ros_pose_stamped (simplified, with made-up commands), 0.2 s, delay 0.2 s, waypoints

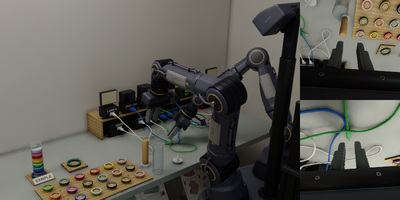R 498 52 848, 33 47 -82, -82 57 0, 17. L 338 290 1047, 31 -1 -95, 1 100 0, 25. Base. Camera -702 1105 1593, 74 -58 -34, -61 -79 0
right_pose: {position: {x: 0.4977, y: 0.0518, z: 0.8477}, orientation: {x: -0.440, y: 0.846, z: 0.139, w: 0.266}}
right_gripper: {position: 0.0168}
left_pose: {position: {x: 0.3378, y: 0.2899, z: 1.0472}, orientation: {x: 0.003, y: 0.988, z: -0.003, w: 0.155}}
left_gripper: {position: 0.0248}
base: {forward: 0.0000, left: 0.0000, turn_left: 0.000}

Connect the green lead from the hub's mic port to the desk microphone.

right_pose: {position: {x: 0.5042, y: 0.0622, z: 0.8309}, orientation: {x: -0.436, y: 0.848, z: 0.137, w: 0.268}}
left_pose: {position: {x: 0.3376, y: 0.2900, z: 1.0472}, orientation: {x: 0.002, y: 0.987, z: -0.001, w: 0.159}}
base: {forward: -0.0001, left: 0.0002, turn_left: 0.000}
